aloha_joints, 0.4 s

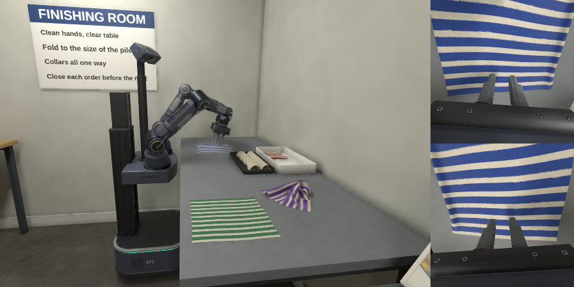R joints -15 49 25 75 -27 83 -43, 459 13 48, -22 0 -98, 98 1 -22, 23. L joints -10 34 4 87 -19 78 -67, 458 150 48, -23 0 -97, -97 -1 23, 23. Torso joints 369. Base. Camera 206 -1507 401, 15 96 -22, 99 -15 1
[-0.168, 0.596, 0.075, 1.513, -0.327, 1.360, -1.165, 0.21, -0.262, 0.862, 0.439, 1.310, -0.478, 1.452, -0.753, 0.21, 0.369, 0.000, 0.000, 0.000]

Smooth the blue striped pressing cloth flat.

[-0.219, 0.339, 0.087, 1.907, -0.378, 1.117, -1.040, 0.25, -0.297, 0.658, 0.473, 1.695, -0.520, 1.211, -0.560, 0.25, 0.368, 0.000, 0.000, 0.000]
